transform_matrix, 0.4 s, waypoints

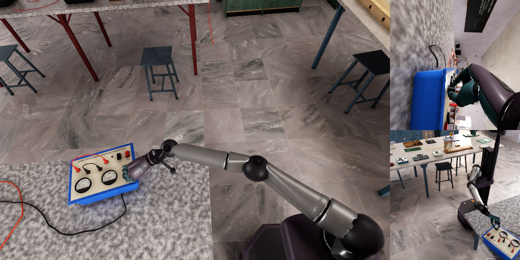R 345 801 110, 25 79 -56, -88 43 21, 8, tips 16 30 124, 16 61 125, 6 45 63, -10 43 56, -22 42 51. Camera -56 446 956, 59 5 -81, -1 -100 -7
matrix: -0.411 -0.876 0.252 0.345 -0.438 0.433 0.788 0.801 -0.799 0.213 -0.562 0.110; gripper: 0.008; thumb: 0.016 0.030 0.124; index: 0.016 0.061 0.125; middle: 0.006 0.045 0.063; ring: -0.010 0.043 0.056; little: -0.022 0.042 0.051

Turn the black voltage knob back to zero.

matrix: -0.411 -0.876 0.252 0.345 -0.435 0.431 0.791 0.803 -0.801 0.216 -0.558 0.111; gripper: 0.028; thumb: 0.015 0.016 0.124; index: 0.015 0.075 0.125; middle: 0.006 0.044 0.066; ring: -0.010 0.042 0.060; little: -0.021 0.039 0.056
